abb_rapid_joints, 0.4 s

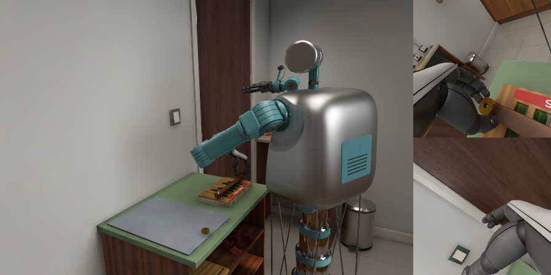R joints 50 0 -17 135 21 -95 111, 463 -28 507, 37 93 -3, 90 -37 -23, 96, tips 15 -12 123, 21 106 124, 4 106 125. L joints 54 31 -67 92 83 -65 -47, 419 62 74, 1 1 -100, 9 100 1, 33, tips 15 -23 124, 24 -71 126, 6 -71 125. Torso joints 418. Base. Camera -719 957 615, 83 -51 -23, -53 -85 -4
T_ROB_R: MoveAbsJ [49.8,0.4,-17.1,134.8,21.5,-95.1,111.4], vmax, fine, tool0;
T_ROB_R: g_MoveTo 96.0;
T_ROB_R: Set_thumb [15.0,-12.0,123.1];
T_ROB_R: Set_index [21.2,105.6,124.3];
T_ROB_R: Set_middle [4.0,106.3,125.3];
T_ROB_L: MoveAbsJ [54.1,31.0,-66.5,92.5,82.5,-65.2,-46.8], vmax, fine, tool0;
T_ROB_L: g_MoveTo 33.3;
T_ROB_L: Set_thumb [14.5,-22.5,124.5];
T_ROB_L: Set_index [24.2,-71.1,125.8];
T_ROB_L: Set_middle [6.4,-70.5,125.4];
Set_torso [417.8];
Set_base [0.0,0.0,0.0];

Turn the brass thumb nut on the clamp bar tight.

T_ROB_L: MoveAbsJ [43.5,34.3,-63.4,111.9,39.6,-63.2,18.9], vmax, fine, tool0;
T_ROB_L: g_MoveTo 33.1;
T_ROB_L: Set_thumb [14.7,-22.2,124.5];
T_ROB_L: Set_index [23.9,-70.3,125.8];
T_ROB_L: Set_middle [6.6,-70.5,125.5];
Set_base [-0.2,-0.1,0.0];
